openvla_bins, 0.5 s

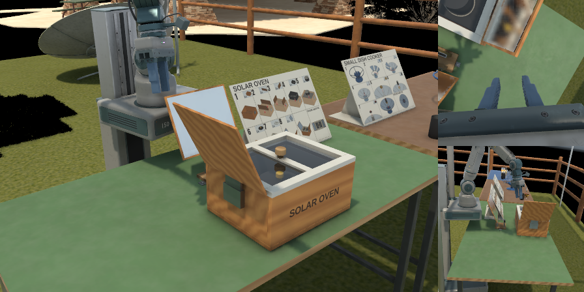R -145 -145 1068, 11 97 20, -37 23 -90, 36. Base. Camera 656, -2 -92 -39

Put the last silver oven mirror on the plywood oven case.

111 134 154 108 107 134 83 128 128 128
